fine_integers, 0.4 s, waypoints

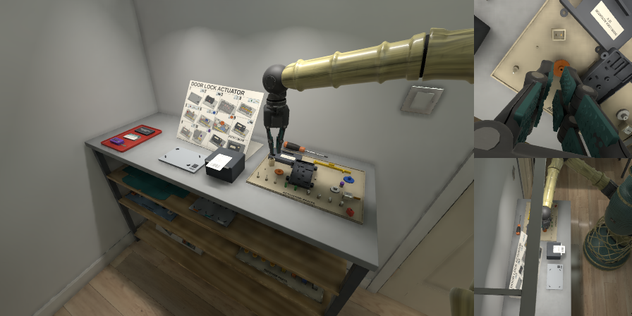R 728 -261 127, -3 -7 -100, -25 -96 8, 12. Base. Camera 138 -15 490, 82 -15 -55, -17 -98 0
72765,-26052,12736,30387,-3913,-347,1199,0,0,0

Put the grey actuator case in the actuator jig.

66521,-35600,6820,29788,-9285,2361,9036,5,0,2
